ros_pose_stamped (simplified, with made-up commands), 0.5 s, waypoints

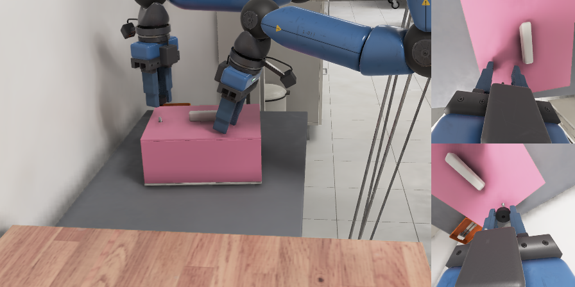R 542 36 994, 0 0 -100, 44 90 0, 29. L 397 72 958, 34 -8 -94, -24 -97 0, 41. Base. Camera 210 1200 1372, 17 -91 -37, -99 -17 -4
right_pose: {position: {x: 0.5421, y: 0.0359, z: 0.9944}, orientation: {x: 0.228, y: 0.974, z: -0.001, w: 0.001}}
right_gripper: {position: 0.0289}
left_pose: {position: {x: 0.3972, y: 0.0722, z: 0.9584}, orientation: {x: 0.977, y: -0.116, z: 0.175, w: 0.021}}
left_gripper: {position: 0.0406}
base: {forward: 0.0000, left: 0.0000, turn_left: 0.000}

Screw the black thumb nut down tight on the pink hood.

right_pose: {position: {x: 0.5426, y: 0.0360, z: 0.9667}, orientation: {x: 0.228, y: 0.974, z: -0.001, w: 0.001}}
right_gripper: {position: 0.0000}
left_pose: {position: {x: 0.3966, y: 0.0729, z: 0.9502}, orientation: {x: 0.978, y: -0.117, z: 0.170, w: 0.021}}
base: {forward: 0.0002, left: 0.0000, turn_left: 0.000}
